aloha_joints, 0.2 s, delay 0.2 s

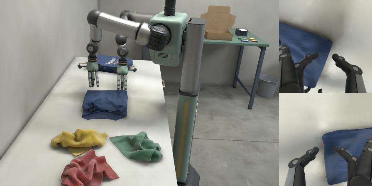R joints 92 18 -113 123 -61 -10 85, 336 -12 862, -5 15 -99, -30 94 15, 36, tips 0 -28 145, 23 103 129, 0 26 146, -23 103 129. L joints 105 2 -129 87 -61 18 -66, 525 56 880, -4 15 -99, 51 -85 -15, 36, tips 0 28 145, 23 -98 133, 0 -26 147, -23 -103 129. Torso joints 756. Base. Camera -221 1694 1625, 22 -88 -41, -96 -27 5
[1.830, 0.030, -2.250, 1.512, -1.073, 0.316, -1.155, 0.29, 0.000, 0.028, 0.145, 0.023, -0.098, 0.133, 0.000, -0.026, 0.147, -0.023, -0.103, 0.129, 1.602, 0.308, -1.975, 2.155, -1.065, -0.173, 1.475, 0.28, 0.000, -0.028, 0.145, 0.023, 0.103, 0.129, 0.000, 0.026, 0.146, -0.023, 0.103, 0.129, 0.756, 0.000, 0.000, 0.000]

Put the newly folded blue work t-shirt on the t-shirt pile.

[1.775, 0.006, -2.256, 1.466, -1.085, 0.288, -1.365, 0.29, 0.000, 0.028, 0.145, 0.023, -0.103, 0.128, 0.000, -0.026, 0.147, -0.023, -0.103, 0.130, 1.579, 0.306, -1.985, 2.139, -1.048, -0.196, 1.467, 0.29, 0.000, -0.028, 0.145, 0.023, 0.103, 0.129, 0.000, 0.026, 0.146, -0.023, 0.103, 0.129, 0.757, 0.000, 0.000, 0.000]
